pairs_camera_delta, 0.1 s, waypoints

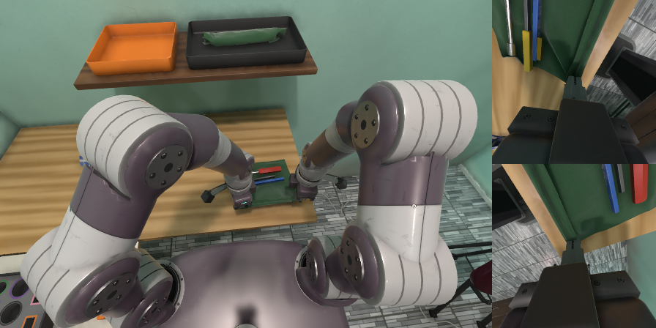R 170 104 694, -1 55 83, 9 -83 55, 2. L -20 123 673, 0 56 83, 28 79 -54, 2. Base. Head -6 56. Camera 1460, 0 -56 -83

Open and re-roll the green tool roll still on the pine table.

R: position x=+3 y=+31 z=+8 rotation rx=+0.0 ry=-3.8 rz=-6.6 grip=-2 | L: position x=-1 y=+31 z=+14 rotation rx=-0.1 ry=+4.0 rz=+6.7 grip=-2 | base forward=+0 left=+0 turn_left=+0.0 | head pan=+0.9 tilt=-0.3
